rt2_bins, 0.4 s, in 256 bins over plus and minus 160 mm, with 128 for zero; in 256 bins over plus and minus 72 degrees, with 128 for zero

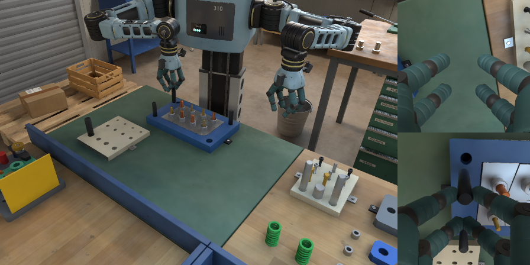R 324 -83 995, 1 -1 -100, 27 96 0, 10, tips 18 -12 130, 19 15 131, -19 5 131, -19 -6 131. L 459 359 1067, 0 0 -100, 55 83 0, 27, tips 18 21 131, 19 -22 131, -19 -21 131, -19 21 131. Base. Camera 1346 405 1570, -77 -28 -57, -35 94 1

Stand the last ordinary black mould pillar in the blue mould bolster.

0 121 131 128 128 129 127 255 128 128 128 128 128 128 128 128 128 128 128 128 128 128 128 128 128 128 193 128 128 128 128 128 128 128 128 128 128 128 128 128 128 128
